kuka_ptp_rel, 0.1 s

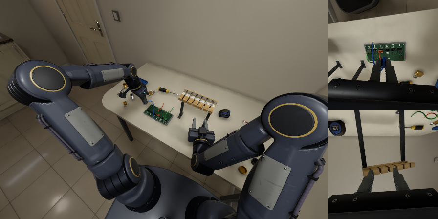R joints -34 44 7 143 32 -85 -20, 425 -13 218, 96 20 -18, -20 98 0, 43. L joints 44 19 35 99 -21 57 -25, 457 323 203, 14 -20 -97, 38 91 -13, 10. Torso joints 525. Camera 43 30 733, 58 23 -78, 37 -93 0

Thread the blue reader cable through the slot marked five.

L: PTP_REL {A1 -3.84, A2 -0.11, A3 -0.20, A4 -0.28, A5 -0.86, A6 3.31, A7 6.05}
L: GRIP(0.0)
